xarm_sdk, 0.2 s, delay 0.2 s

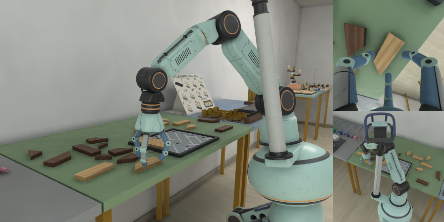R 207 502 836, 4 0 -100, -100 7 -4, 69, tips 0 -43 146, 37 22 146, -37 21 146. Base. Camera -335 1126 1130, 59 -79 -17, -80 -61 2
arm.set_servo_cartesian([206.6, 502.1, 835.8, -177.6, 0.2, -93.9])
arm.set_gripper_position(415)
arm.move_thumb(0.0, -42.7, 146.5)
arm.move_index(36.8, 21.5, 146.4)
arm.move_middle(-37.3, 20.9, 146.4)
base.move(0.0, 0.0, 0.0)

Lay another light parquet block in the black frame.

arm.set_servo_cartesian([207.1, 497.6, 826.4, -177.6, 0.2, -94.4])
arm.set_gripper_position(417)
arm.move_thumb(0.0, -42.9, 146.5)
arm.move_index(37.0, 21.8, 146.4)
arm.move_middle(-37.5, 21.0, 146.4)
base.move(-0.2, -0.1, 0.0)
